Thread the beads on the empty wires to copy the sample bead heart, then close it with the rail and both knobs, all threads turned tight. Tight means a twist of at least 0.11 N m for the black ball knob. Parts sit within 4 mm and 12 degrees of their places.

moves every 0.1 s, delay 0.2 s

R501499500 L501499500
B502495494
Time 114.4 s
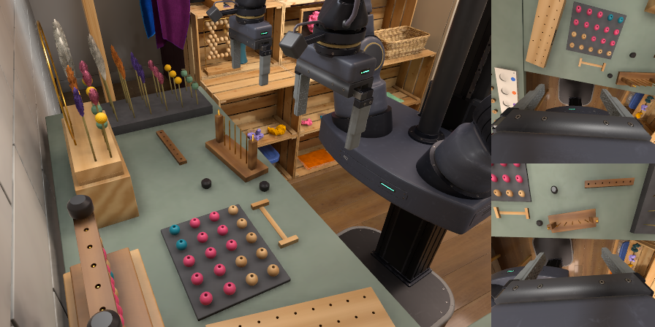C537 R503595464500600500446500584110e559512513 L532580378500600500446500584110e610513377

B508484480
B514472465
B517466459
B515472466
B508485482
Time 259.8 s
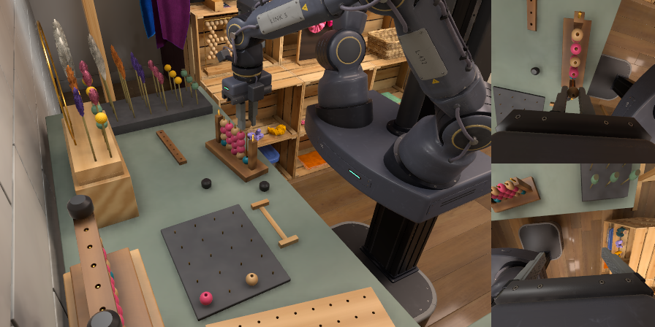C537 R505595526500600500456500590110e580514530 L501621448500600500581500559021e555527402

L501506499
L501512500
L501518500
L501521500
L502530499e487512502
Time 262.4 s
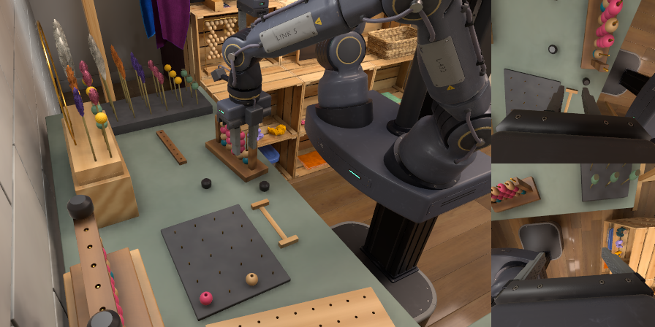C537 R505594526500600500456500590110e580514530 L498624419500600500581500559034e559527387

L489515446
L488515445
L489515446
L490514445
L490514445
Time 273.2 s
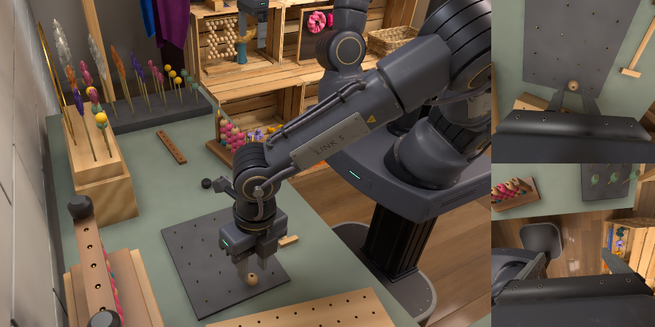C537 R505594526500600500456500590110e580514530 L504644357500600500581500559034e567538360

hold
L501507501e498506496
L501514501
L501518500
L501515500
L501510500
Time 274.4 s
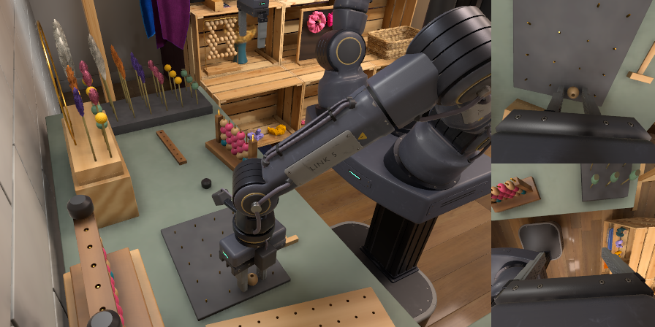C537 R505594526500600500456500590110e581514530 L504651357500600500581500559033e564542358

hold
hold
L501485500500500500493
L500472503
L500465517
L500468532
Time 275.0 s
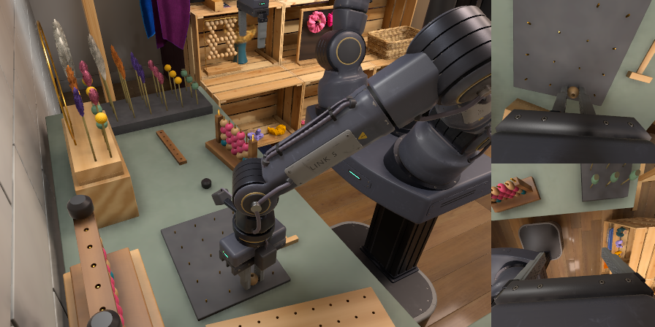C537 R505594526500600500456500590110e581514530 L504648357500600500581500559021e566539359

L500473544
L500481550
L500486552
L499487552
L499486552
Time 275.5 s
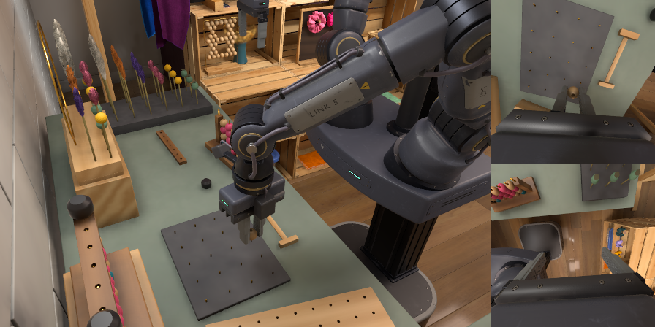C537 R505594526500600500456500590110e580514530 L503634376500600500581500559021e567531369

L500486553
L500486552
L500486551
L500486551
L499486553
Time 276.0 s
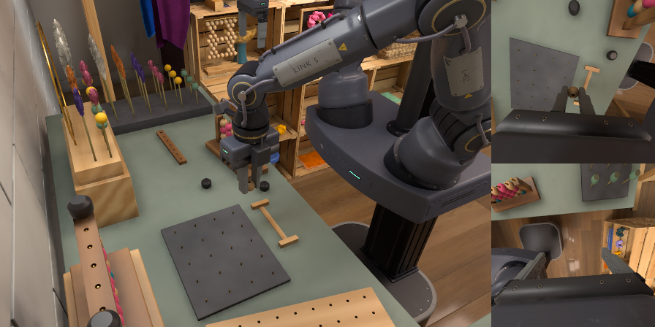C537 R505594526500600500456500590110e580514530 L502628403500600500581500559021e564527381

L499488552
L500489552
L500491554
L500495552
L500498543
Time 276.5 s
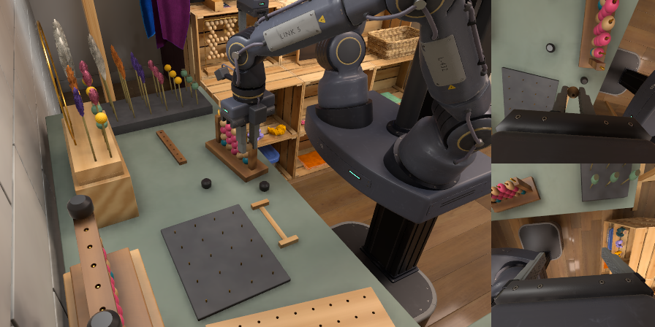C537 R505594526500600500456500590110e580514530 L502621431500600500581500559021e559526394

L501500533
L501500518
hold
hold
hold
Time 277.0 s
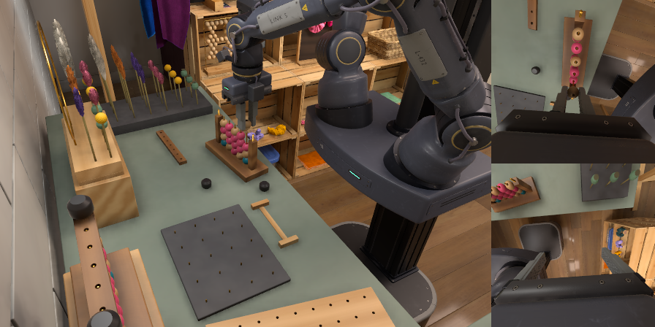C537 R505595526500600500456500590110e580514530 L501621448500600500581500559021e555528403

hold
hold
hold
L502499498
hold
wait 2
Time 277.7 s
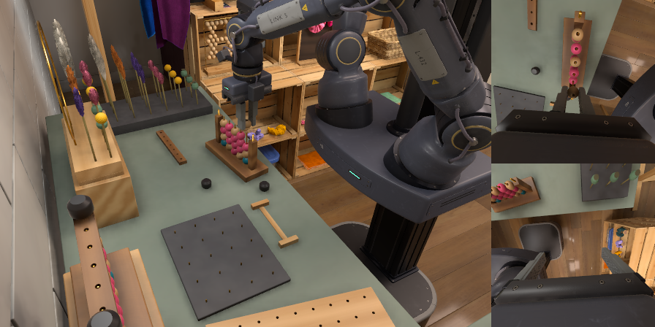C537 R505595526500600500456500590110e580514530 L501621448500600500581500559021e555527402

L501505500
L501511500
L502516499
L502517499
L501519499
L501519499500500500513
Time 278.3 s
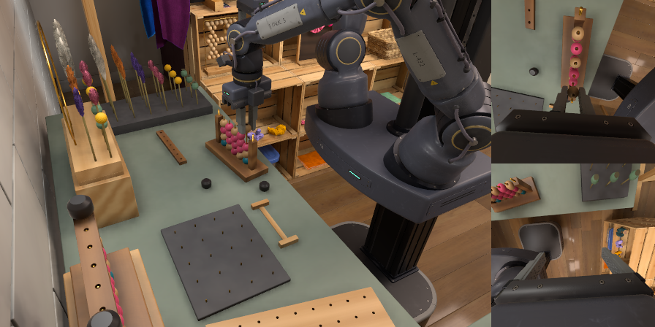C537 R505595526500600500456500590110e580514530 L502626448500600500581500559021e553529403

L501512499
hold
L501499500
hold
hold
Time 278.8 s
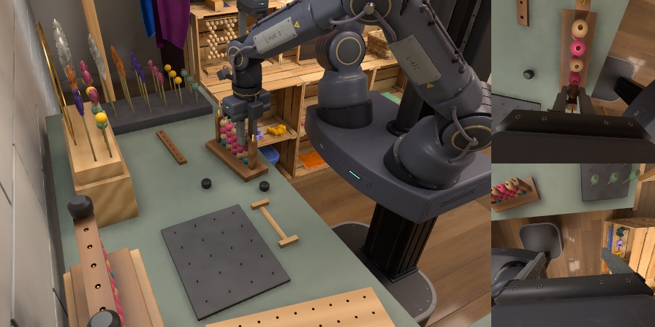C537 R505595526500600500456500590110e580514530 L501632448500600500581500559034e551531404

hold
hold
R495504493500495500460 L502485499
R488510487500489500460 L502471498500499501500
R482515481500484500460 L507467493500494501500
R478517479500481500500 L513472486500488500500
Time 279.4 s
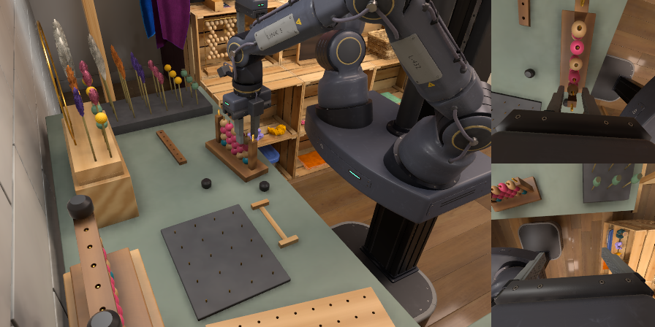C537 R502597524500600500449500586110e577513530 L502627447500600500581500559034e553529403

R477518477500480501460 L519480479500484500500
R476518476500480501460 L522487475500482500500
R477518477500480501468 L523493475500482500500
R476518477500480500500 L522493475500482499500
R477518477500480500500 L521493476500482499500
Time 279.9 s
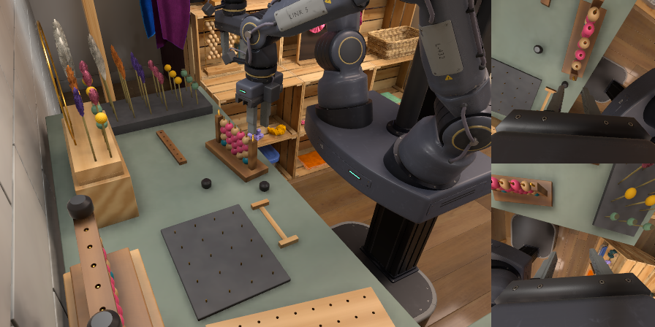C537 R490607512500600500422500563049e558512528 L511617437499600500561500579034e566520397

R477518477500480501500 L522493476500481500500
R477518477500480501500 L522493476500481500500
R477518477500480501500 L522493476500481500500
R477518477500480500500 L522493476500482500500
R476518477500480500500 L522493475500482500500
